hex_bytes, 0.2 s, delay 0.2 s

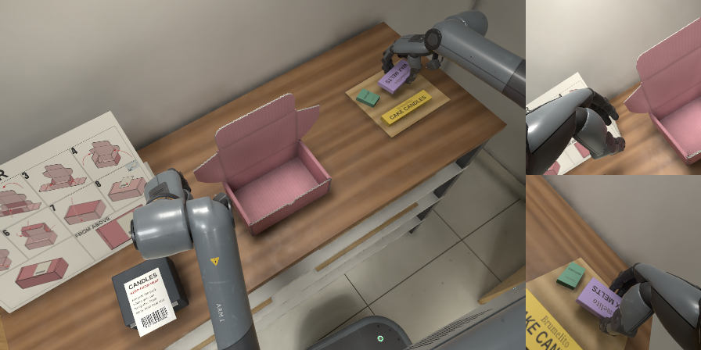R 310 805 737, 0 100 0, -71 0 71, 47, tips 16 13 124, 26 76 125, 6 76 125, -13 40 62. L -195 660 305, 9 99 13, 51 7 -86, 33, tips 17 -22 123, 26 -71 124, 6 -72 124, -13 -40 67. Base. Camera 858, -7 88 48, 100 7 0

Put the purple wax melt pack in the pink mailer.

A3A79F7AB80280F86EAB38008008008008008008008008007FF80D7E8800800800800800800A88800800800800800800800800800800800800800800800
